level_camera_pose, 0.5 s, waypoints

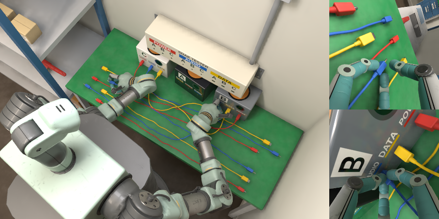R 187 1316 553, 41 65 64, -35 76 -55, 3, tips 0 -4 144, 13 6 145, -9 5 146. L -294 1351 699, -74 57 36, -52 -82 25, 21, tips 0 19 146, 16 -9 145, -15 -9 145. Base. Camera 1372, -3 93 38, 100 3 0
R547829388541565564465576445003t500500500i500500500m500500500 L427838425426557536448418525021t500500500i500500500m500500500 B500500500

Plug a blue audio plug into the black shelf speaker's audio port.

R547829389541565564465576445009t500509495i475489483m528489479 L427839425426557536449418525003t500495499i495503498m505503498
